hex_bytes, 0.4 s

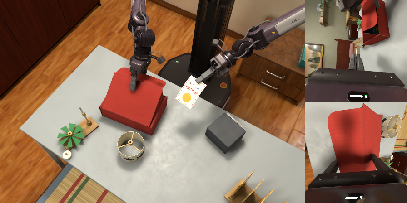R -85 1072 718, -17 91 -38, -37 -41 -83, 96. L 163 979 658, -81 33 -49, 22 94 26, 0. Base. Camera 1205, -2 87 50, 100 2 0

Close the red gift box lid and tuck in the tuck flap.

87766870286C7B78CC2C4800800800800800800FFB800800800
